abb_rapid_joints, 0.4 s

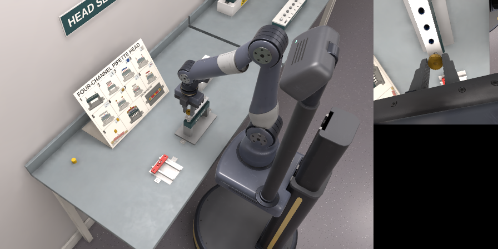R joints -5 14 112 0 54 -85, 373 29 171, 0 0 -100, -100 0 0, 25. Torso joints 549. Base. Camera -111 793 1262, 33 -51 -79, -84 -55 1
MoveAbsJ [-5.4,14.0,111.8,-0.2,54.2,-84.7], vmax, fine, tool0;
g_MoveTo 24.6;
Set_torso [549.3];
Set_base [0.0,0.0,0.0];

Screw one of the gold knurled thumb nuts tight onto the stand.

MoveAbsJ [-5.4,14.8,112.1,-0.2,52.9,-84.7], vmax, fine, tool0;
g_MoveTo 0.0;
